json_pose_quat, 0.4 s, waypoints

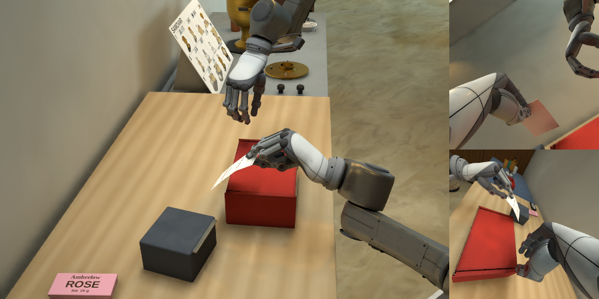R 698 -92 942, 0 0 -100, 49 87 0, 23, tips 15 31 134, 25 70 136, 6 71 135, -11 71 132. L 664 129 956, 92 -10 -38, -38 4 -93, 0, tips 18 -45 133, 19 -57 134, 7 -48 68, -11 -46 60. Base. Camera 563 984 1493, 16 -84 -51, -99 -16 -4
{"right": {"position": [0.698, -0.092, 0.942], "rotation": [0.001, 0.255, 0.967, 0.000], "gripper": 0.023, "thumb": [0.015, 0.031, 0.134], "index": [0.025, 0.070, 0.136], "middle": [0.006, 0.071, 0.135], "ring": [-0.011, 0.071, 0.132]}, "left": {"position": [0.664, 0.129, 0.956], "rotation": [0.372, -0.556, 0.617, -0.415], "gripper": 0.000, "thumb": [0.018, -0.045, 0.133], "index": [0.019, -0.057, 0.134], "middle": [0.007, -0.048, 0.068], "ring": [-0.011, -0.046, 0.060]}, "base": [0.000, 0.000, 0.000]}

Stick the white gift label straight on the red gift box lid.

{"right": {"position": [0.698, -0.093, 0.942], "middle": [0.006, 0.070, 0.135], "ring": [-0.011, 0.072, 0.132]}, "left": {"position": [0.638, 0.039, 0.958], "rotation": [0.391, -0.579, 0.593, -0.400], "gripper": 0.001, "thumb": [0.019, -0.058, 0.128], "index": [0.021, -0.044, 0.129]}}
